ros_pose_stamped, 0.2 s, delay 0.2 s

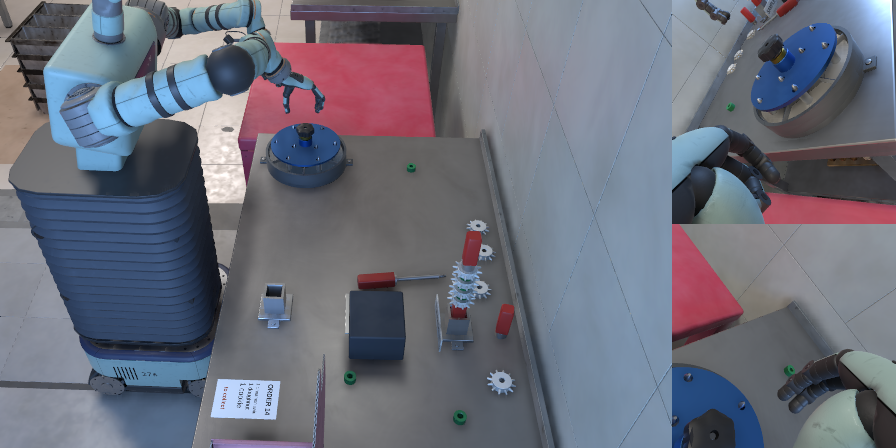R 476 82 186, 0 1 -100, 98 18 0, 61, tips 12 3 104, 18 76 105, 3 76 105. L 364 327 102, 0 0 -100, -73 69 0, 27, tips 13 -12 90, 13 -66 91, 5 -36 62. Base. Camera 620 -1265 1089, -3 72 -69, 100 4 0
right_pose: {position: {x: 0.4760, y: 0.0818, z: 0.1860}, orientation: {x: -0.638, y: -0.770, z: -0.003, w: 0.003}}
right_gripper: {position: 0.0608}
right_thumb: {thumb_x: 0.0119, thumb_y: 0.0025, thumb_z: 0.1044}
right_index: {index_x: 0.0178, index_y: 0.0760, index_z: 0.1049}
right_middle: {middle_x: 0.0034, middle_y: 0.0757, middle_z: 0.1050}
left_pose: {position: {x: 0.3643, y: 0.3267, z: 0.1019}, orientation: {x: -0.396, y: 0.918, z: -0.001, w: 0.001}}
left_gripper: {position: 0.0270}
left_thumb: {thumb_x: 0.0129, thumb_y: -0.0118, thumb_z: 0.0903}
left_index: {index_x: 0.0132, index_y: -0.0665, index_z: 0.0912}
left_middle: {middle_x: 0.0051, middle_y: -0.0363, middle_z: 0.0619}
base: {forward: 0.0000, left: 0.0000, turn_left: 0.000}

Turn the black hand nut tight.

right_pose: {position: {x: 0.4651, y: 0.0113, z: 0.2153}, orientation: {x: -0.638, y: -0.770, z: 0.003, w: 0.003}}
right_gripper: {position: 0.0605}
right_thumb: {thumb_x: 0.0128, thumb_y: 0.0030, thumb_z: 0.1044}
right_index: {index_x: 0.0175, index_y: 0.0756, index_z: 0.1053}
right_middle: {middle_x: 0.0035, middle_y: 0.0765, middle_z: 0.1050}
left_pose: {position: {x: 0.3642, y: 0.3256, z: 0.1023}, orientation: {x: -0.396, y: 0.918, z: 0.000, w: 0.002}}
left_gripper: {position: 0.0269}
left_thumb: {thumb_x: 0.0131, thumb_y: -0.0118, thumb_z: 0.0903}
left_index: {index_x: 0.0130, index_y: -0.0673, index_z: 0.0912}
left_middle: {middle_x: 0.0051, middle_y: -0.0362, middle_z: 0.0619}
base: {forward: 0.0002, left: 0.0002, turn_left: 0.000}
